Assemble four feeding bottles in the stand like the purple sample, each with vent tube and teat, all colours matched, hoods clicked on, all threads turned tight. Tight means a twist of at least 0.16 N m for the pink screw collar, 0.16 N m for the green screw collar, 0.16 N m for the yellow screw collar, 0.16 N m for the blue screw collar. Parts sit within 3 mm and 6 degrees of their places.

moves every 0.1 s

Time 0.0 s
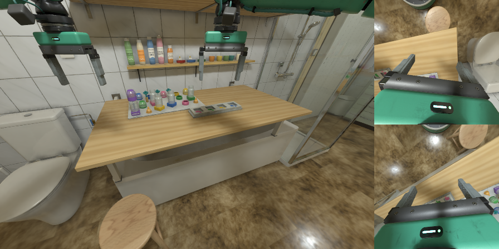C533 R526526360500600500400500502110e589488293 L420527349501600500400501503110e373495271

R501499499 L501499499
R501500499
hold
Re501497502 Le499497502
Re502495503 Le498495502
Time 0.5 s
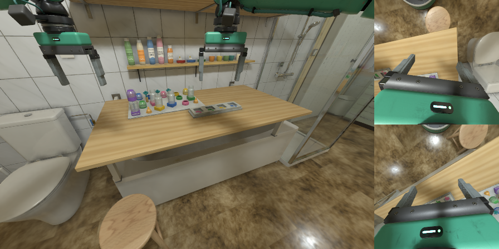C533 R526526360500600500400500502110e589488293 L420528349501600500400501503110e373495271

Re503494503 L501500498e498494502
Re503493503 Le498493502
Re503491503 Le497492503
R501500498e503490504 Le497491503
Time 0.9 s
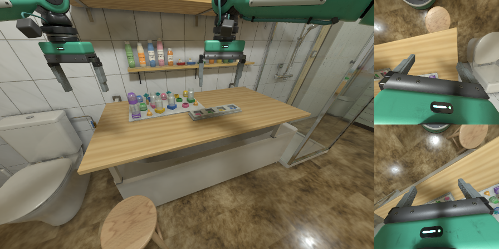C533 R526531360500600500400500502110e591489294 L420533349501600500400501503110e371497271

Re504489504 Le497489503
Re504488504 L501500499e496488503
Re504487505 Le496488503
Re503486505 Le496487503
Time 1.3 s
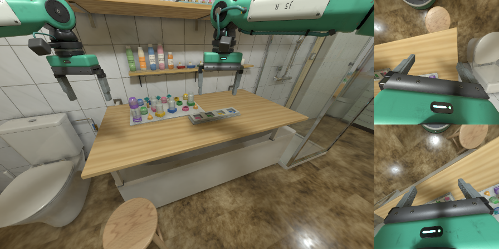C533 R526539360500600500400500502110e593491295 L420541349501600500400501503110e369500272

R501500499e503486505 Le496487503
Re503487506 Le496487504
Re503487506 Le497487504
Re503487505 Le497487504
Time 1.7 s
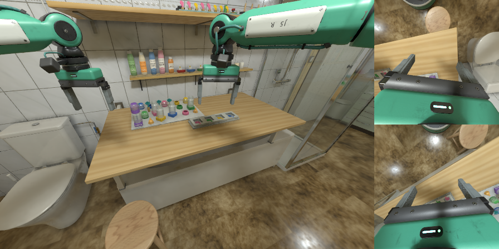C533 R526548360500600500400500502110e595493296 L420550349501600500400501503110e367502272

Re502487505 Le497487504
Re502487506 Le497487504
R501499498e502487506 Le497486505
Re502486506 Le498486505
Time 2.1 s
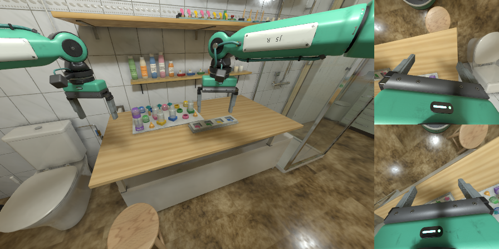C533 R526557360500600500400500502110e596495298 L420559349501600500400501503110e365505273

Re501487506 Le498486505
Re501487506 Le498486505
Re500487506 Le498485505
Re500487506 L501498499e499485505
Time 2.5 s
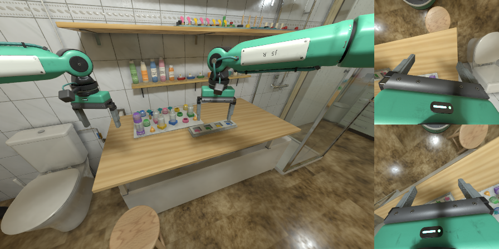C533 R526566360500600500400500502110e597498300 L420568349501600500400501503110e364508274

Re500489506 Le499487505
Re500492505 Le500490505
R501499499e499494504 Le500493504
Re499495504 Le500494504
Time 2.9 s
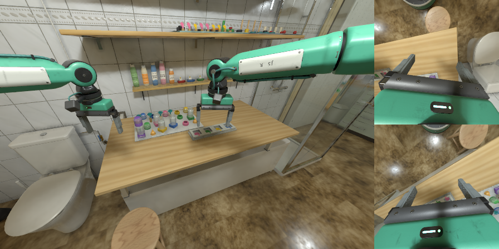C533 R526572360500600500400500502110e597499301 L420574349501600500400501503110e363509275

R500498498
hold
R501498499e499500502 Le501498503
hold
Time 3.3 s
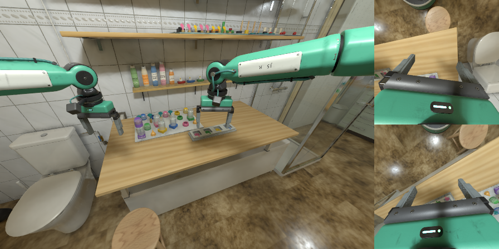C533 R526574360500600500400500502110e597500302 L420576349501600500400501503110e363510275

hold
hold
hold
B501499500
B504493500
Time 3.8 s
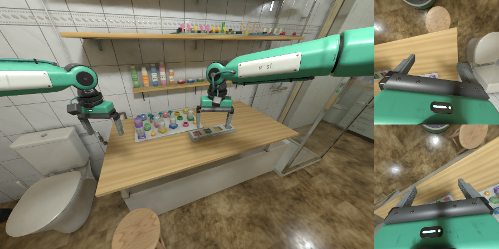C533 R526574360500600500400500502110e597500302 L420576349501600500400501503110e363511276

B509483500
B515473500
B521464500
B525457501
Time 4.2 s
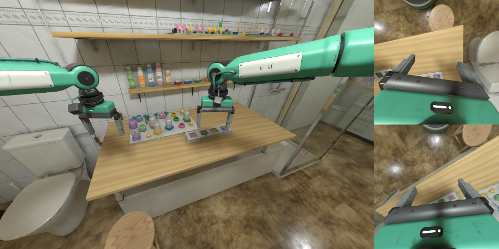C533 R527574360500600500400500502110e599501303 L421576349501600500400501503110e364510277

B529451501
B531447500
B531446500
B531446501
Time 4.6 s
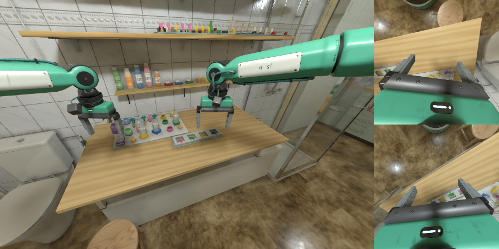C533 R526574360500600500400500502110e600500304 L421576349501600500400501503110e366510277

B530448501
B527452500
B523459500
B519467500
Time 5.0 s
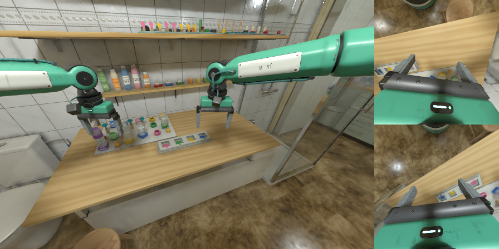C534 R526575360500600500400500502110e596500301 L420576348501600499400501503110e362510275

B514477500
B508486500
B504495500
B506500500
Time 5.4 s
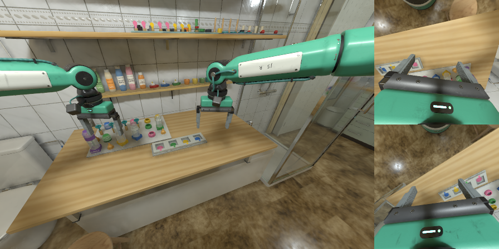C534 R526574359500600500400500502110e596500301 L420576348501600500400501503110e362510275

B513501501
B521501502
B528500503
B535500503
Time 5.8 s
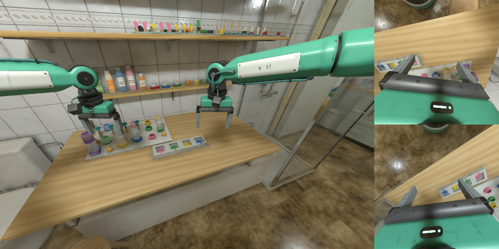C533 R526574361500600500400500502110e597501303 L420576349501600500400501503110e363511277

B541501503
B546501504
B549501504
B552501504
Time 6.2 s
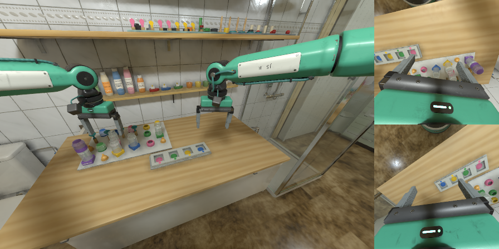C533 R526574360500600500400500502110e597500302 L420576349501600500400501503110e363511276

B554501504
B554501505
B554501505
B551501504
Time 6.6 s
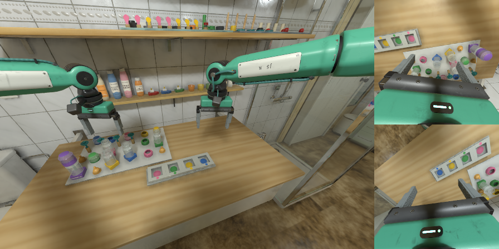C534 R526575360500600500400500502110e597500302 L420576349501600500400501503110e363510275

B548501504
B544501503
B538501503
B532501503
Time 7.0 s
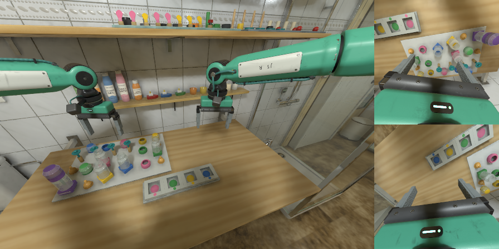C534 R526575359500600500400500502110e597500301 L420576348501600499400501503110e363510274

B526500502
B518500501
B510500501
hold
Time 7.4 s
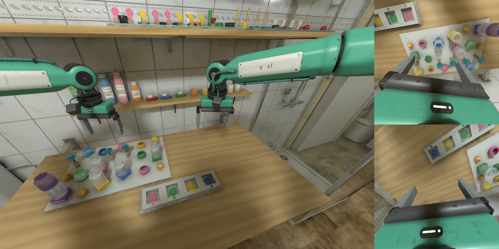C534 R526574359500600500400500502110e597500301 L420576348501600499400501503110e363510274

hold
hold
hold
hold
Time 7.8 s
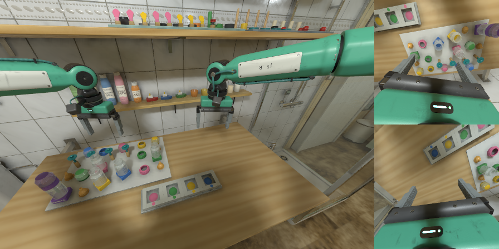C533 R526574360500600500400500502110e597500302 L420576349501600500400501503110e363511276

R510500500500502500500 L500506500500502500460e497509505
R519499497500504500500 L499513499500504500460e492519508
R528498496500506500500 L498523499500506501460e490527511
R536499497500507500500 L497531501500508501474e489532512
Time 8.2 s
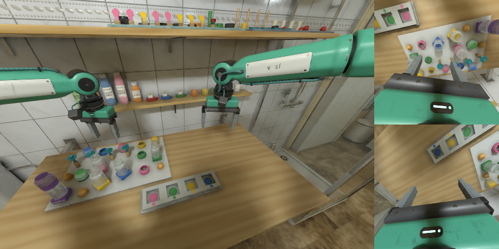C533 R531574359500600500400500506110e602500299 L420581349501600500400501507074e360518278

R544500498500508500500e535515490 L497540502500510500500e488539513
R549500498500510500500 L496544501501511500500e490536510
R551500498500511500500e538519486 L497542501501510500500e494529508
R550499497500510500500e537522486 L497536500500509500500e496526508
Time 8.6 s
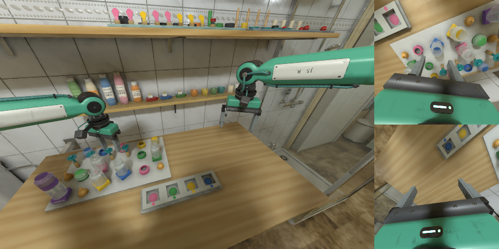C534 R551574359500600500402500520110e619506292 L418599350500600500403500522058e355533281

R551500497500510500500e531517484 L498529499500508501500e498520507
R550499497500510499500e529518483 L498522500501506500500e500511506
R549499497500510499500e529522485 L499514500501503500500
R549500497500510500500e524518484 L499508499500502500500
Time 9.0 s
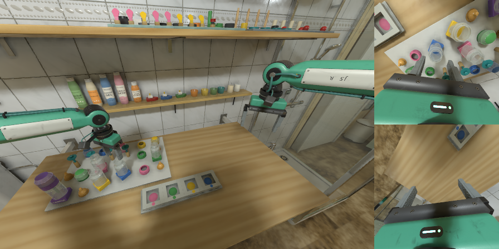C533 R576574359500600500407500537110e633515285 L416612351500600500405500533058e354539283

R543499498500509500500 L500503499
R534499498500507499500
R524499498500505499500e510510494
R516499498500504500500e508513498
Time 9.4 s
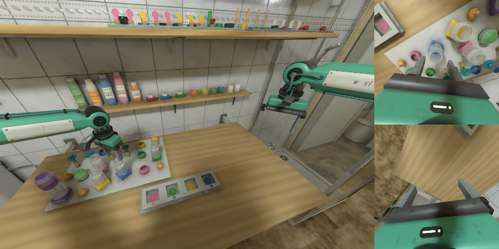C533 R591574358500600500412500547110e640520278 L416613351500600500406500534058e354539283

R509500499e504509501
hold
hold
hold
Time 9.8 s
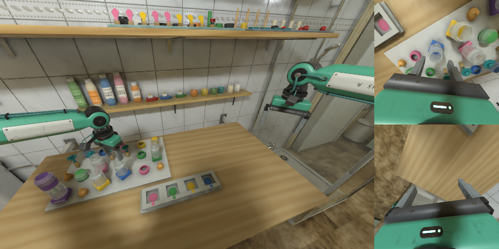C533 R594575358500600500413500549110e642523278 L416613351500600500406500534058e354539283

hold
hold
R499498498 L500498498
hold
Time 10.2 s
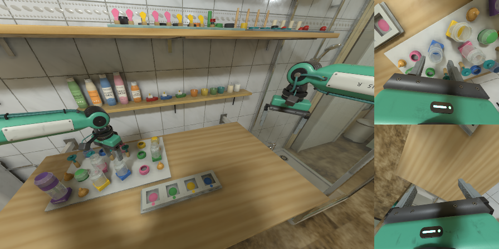C533 R593574358500600500413500549110e642523278 L416612350500600500406500534058e354539283

R500498498
hold
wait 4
L502502501
L503507503
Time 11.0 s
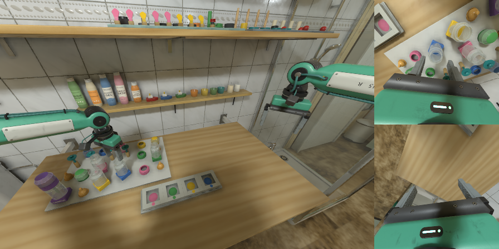C533 R593574358500600500413500549110e642523278 L417613351500600500406500534058e354539284

L502516502
L501523500500500499500
L500520499
L499513499
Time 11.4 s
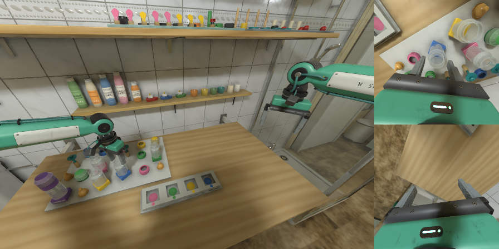C533 R593574358500600500413500549110e642523278 L417621352501600500406501534058e355542286

hold
hold
L501499499500500500471
hold
